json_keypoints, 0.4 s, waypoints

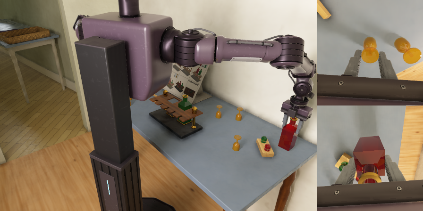R 442 -571 122, 0 0 -100, -33 -94 0, 52. L 483 397 79, -1 0 -100, -88 -47 1, 33. Base. Camera -663 -571 780, 73 47 -49, 53 -85 -3
{"right": {"points": [442.0, -571.1, 241.8, 454.2, -537.0, 121.9, 430.3, -604.5, 121.6]}, "left": {"points": [483.5, 397.4, 198.8, 459.7, 384.9, 79.0, 506.0, 409.8, 78.7]}, "base": [0.0, 0.0, 0.000]}

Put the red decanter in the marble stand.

{"right": {"points": [456.6, -446.7, 332.9, 467.4, -417.6, 213.0, 446.3, -475.6, 212.9]}, "left": {"points": [483.1, 398.0, 198.4, 473.6, 392.9, 78.5, 491.6, 402.5, 78.3]}, "base": [0.1, 0.0, 0.000]}
